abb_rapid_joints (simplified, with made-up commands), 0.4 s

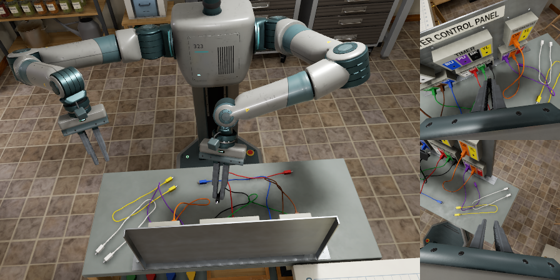R joints 103 73 -82 122 95 -89 30, 526 -384 226, 29 10 -95, 34 -94 0, 22. L joints 111 17 -108 109 75 -65 81, 643 -21 163, 47 -14 -87, -29 -96 0, 11. Torso joints 686. Base. Camera 1130 -25 1002, -64 -1 -77, 4 100 -5
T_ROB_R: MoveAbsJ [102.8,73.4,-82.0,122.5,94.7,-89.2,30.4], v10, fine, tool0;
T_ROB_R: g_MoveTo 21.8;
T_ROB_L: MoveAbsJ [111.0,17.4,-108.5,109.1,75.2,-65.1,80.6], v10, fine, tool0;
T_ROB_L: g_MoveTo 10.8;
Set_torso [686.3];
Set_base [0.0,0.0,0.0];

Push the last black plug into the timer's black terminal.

T_ROB_R: MoveAbsJ [102.7,73.4,-82.0,122.5,94.6,-89.1,30.4], v10, fine, tool0;
T_ROB_L: MoveAbsJ [110.6,12.4,-109.2,97.8,77.0,-70.1,88.0], v150, fine, tool0;
T_ROB_L: g_MoveTo 0.0;
Set_base [-0.1,0.0,0.0];
